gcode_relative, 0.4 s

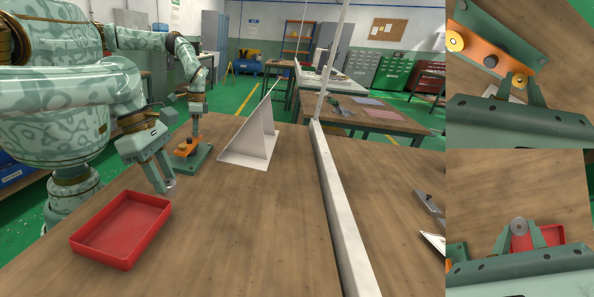R 435 -353 142, 36 -12 -92, -28 -96 1, 34. L 470 54 87, 0 0 -100, -5 100 0, 29. Base. Camera 523 -742 425, 6 89 -46, 100 -4 6

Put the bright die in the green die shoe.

T1 G91 G1 X0.0 Y0.0 Z0.0 A0.0 B0.0 C0.0 S0.0
T2 G91 G1 X-0.1 Y0.4 Z2.5 A0.0 B-0.4 C43.8 S19.3
